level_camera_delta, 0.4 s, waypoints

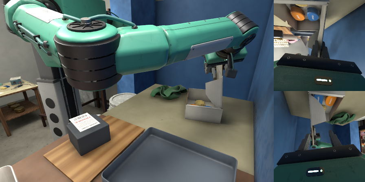R 304 141 567, 23 66 72, -97 17 15, 59. L 406 230 746, -25 50 -83, 91 -16 -37, 9. Base. Camera 396, -1 37 93, 100 3 0

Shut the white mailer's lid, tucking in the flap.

R487479574452447482501 L471515514483500459498 B500500500
